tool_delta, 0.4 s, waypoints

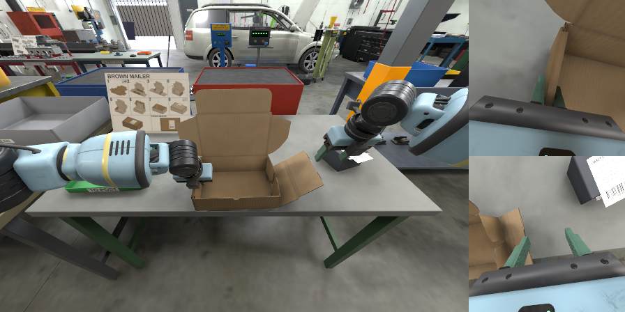R 303 326 368, -2 95 30, 100 0 5, 70. L -124 445 364, -1 92 40, 100 -1 3, 9. Base. Head 0 41. Camera 468, 0 66 75, 100 0 0

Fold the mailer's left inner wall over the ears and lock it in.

R485499552499501503500 L499500502500502500491 B500500500
